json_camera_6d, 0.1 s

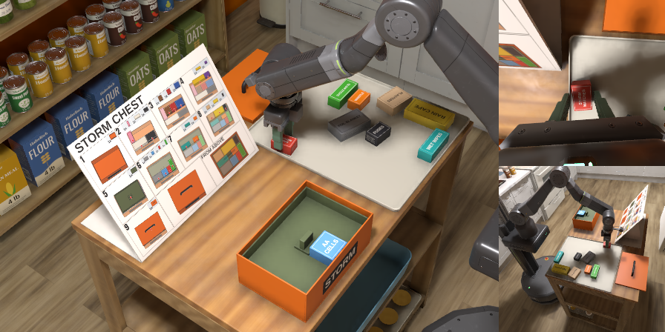R 83 -70 1716, 4 70 72, 49 -64 59, 45. Camera 1215, -4 -70 -71
{"arm": {"position": [0.083, -0.070, 1.716], "rotation": [-0.873, -0.323, 0.365, 0.486, -0.641, 0.595], "gripper": 0.045}}

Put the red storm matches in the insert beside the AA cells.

{"arm": {"position": [0.083, -0.069, 1.716], "rotation": [-0.873, -0.323, 0.365, 0.486, -0.641, 0.595], "gripper": 0.029}}
